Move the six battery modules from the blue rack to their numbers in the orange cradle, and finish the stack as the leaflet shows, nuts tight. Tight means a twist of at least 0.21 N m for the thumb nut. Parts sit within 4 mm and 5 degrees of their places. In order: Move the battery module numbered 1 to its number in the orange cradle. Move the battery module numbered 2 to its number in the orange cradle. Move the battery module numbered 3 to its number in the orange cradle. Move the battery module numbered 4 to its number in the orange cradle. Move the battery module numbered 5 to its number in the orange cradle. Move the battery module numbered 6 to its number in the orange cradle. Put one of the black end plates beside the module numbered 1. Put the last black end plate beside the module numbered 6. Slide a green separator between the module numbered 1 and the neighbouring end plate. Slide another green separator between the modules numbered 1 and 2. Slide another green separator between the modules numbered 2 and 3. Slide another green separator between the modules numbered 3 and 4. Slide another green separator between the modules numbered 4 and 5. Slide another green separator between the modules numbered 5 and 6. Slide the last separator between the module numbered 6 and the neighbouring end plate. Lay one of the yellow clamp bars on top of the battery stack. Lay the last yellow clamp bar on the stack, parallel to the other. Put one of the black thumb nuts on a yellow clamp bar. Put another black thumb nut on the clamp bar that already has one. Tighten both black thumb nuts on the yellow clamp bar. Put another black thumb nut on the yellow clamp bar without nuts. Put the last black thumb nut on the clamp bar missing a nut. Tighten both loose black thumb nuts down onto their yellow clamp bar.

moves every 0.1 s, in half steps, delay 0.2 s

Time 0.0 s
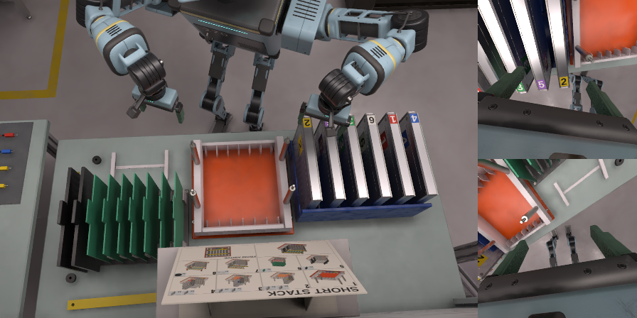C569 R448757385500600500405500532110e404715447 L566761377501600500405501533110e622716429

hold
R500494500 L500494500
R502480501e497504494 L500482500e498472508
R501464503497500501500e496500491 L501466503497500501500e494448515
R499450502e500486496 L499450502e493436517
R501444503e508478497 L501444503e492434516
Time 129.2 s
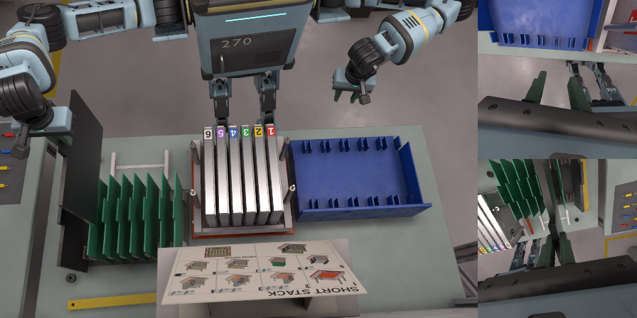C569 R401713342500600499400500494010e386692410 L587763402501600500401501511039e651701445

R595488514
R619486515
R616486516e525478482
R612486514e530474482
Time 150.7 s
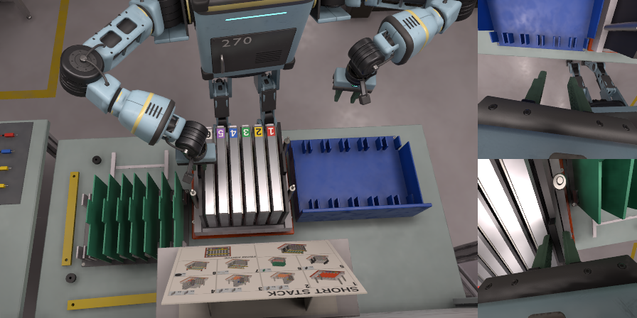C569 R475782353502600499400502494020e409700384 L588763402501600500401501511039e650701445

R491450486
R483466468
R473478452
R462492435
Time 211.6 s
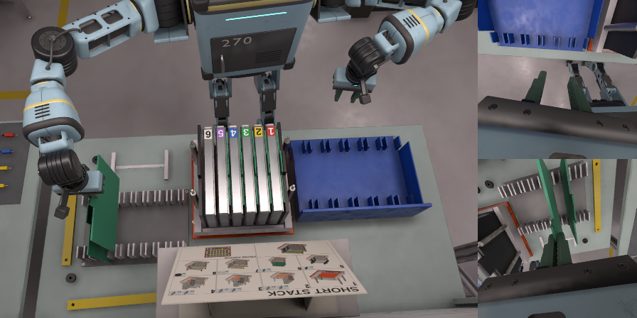C569 R405753324499600499400499494003e389700401 L588763402501600500401501511039e651701445

R498402542501500498500e490472528
R499400540
R504402540
R518416539
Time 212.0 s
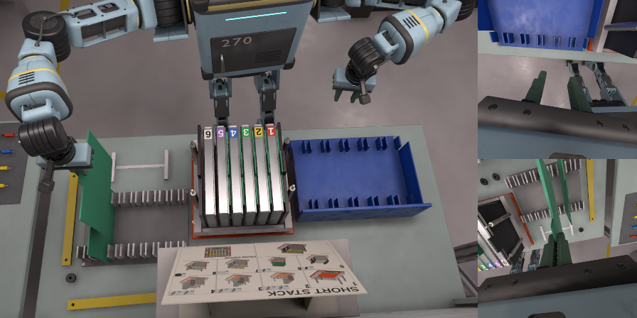C569 R405731334500600499400500494003e387694407 L588763402501600500401501511039e651701445

R535436532
R561458525
R582476521e516474495
R599490518e521474491
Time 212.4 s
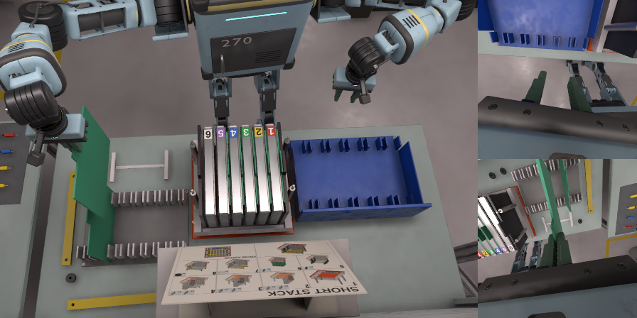C569 R410715341500600499400500495003e388689409 L587763402501600500401501511039e650701445

R606496517e526476484
R610500515e532478478
R610498515e538476475
R609500517e542472477
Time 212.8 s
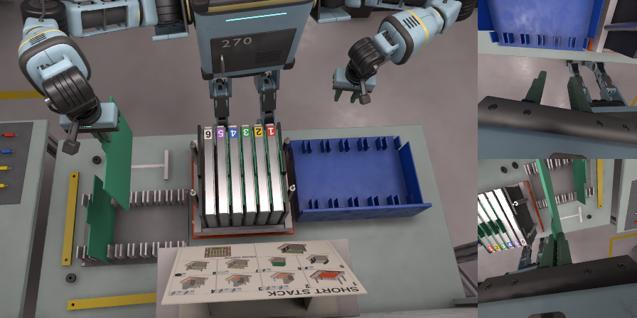C569 R432713345500600499400500494003e393684406 L588763402501600500401501511039e651701445

R611500518e548472473
R609500517e552472473
R610500515e561472471
R605496515e560472477
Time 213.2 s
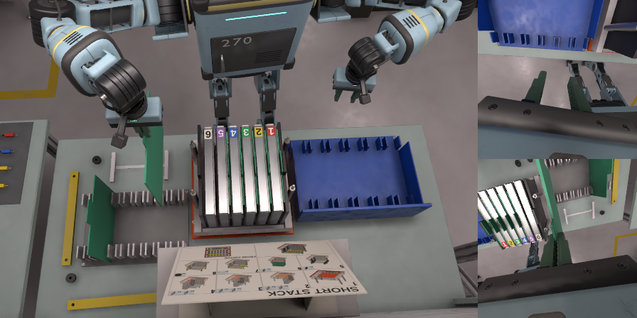C569 R455713349500600499400500494003e404678400 L588763402501600500401501511039e651701445

R601502515e562476476
R587510512
R568520509
R542530506
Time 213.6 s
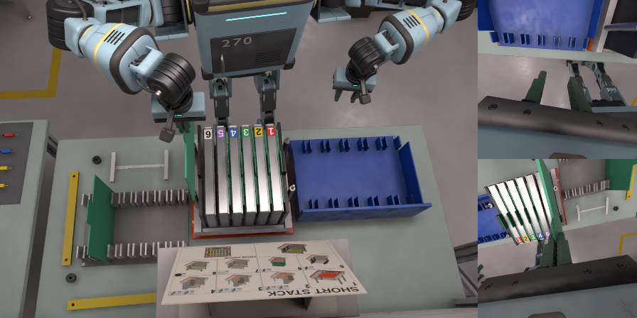C569 R478714352501600499400501494003e417673395 L588763402501600500401501511039e651701445

R523540503
R513542500
R511538501
R506522501
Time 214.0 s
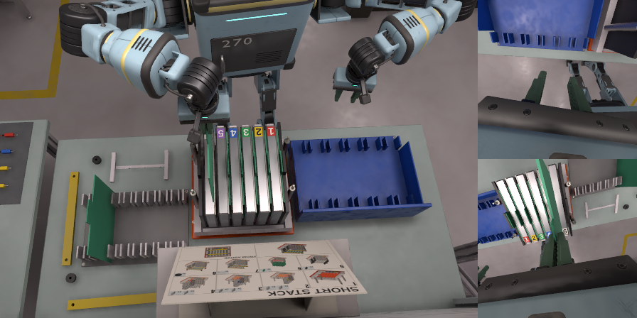C569 R486721353501600499400501494003e420675392 L588763402501600500401501511039e651701445

hold
hold
hold
R499508502e495498504
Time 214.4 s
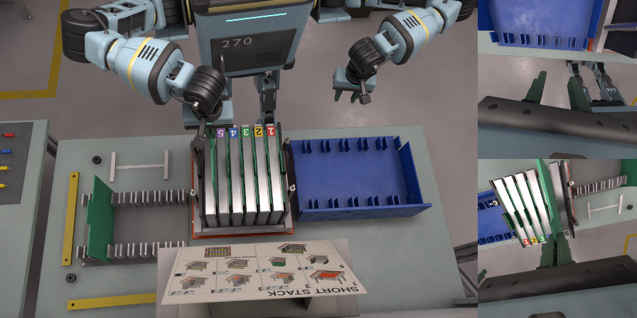C569 R487725353501600499400501494003e420676391 L588763402501600500401501511039e651701445

R499516502e496500503
R499520502500502500500e496504500
R500522500e497506496
R500520500
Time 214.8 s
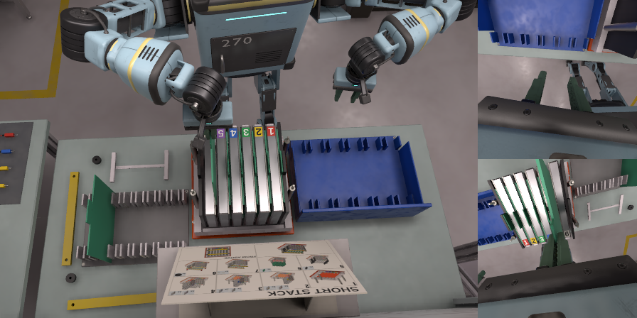C569 R487728353501600499400501495003e419676391 L588763402501600500401501511039e650701445

R500518500
R500518500
R500522500
R500528500
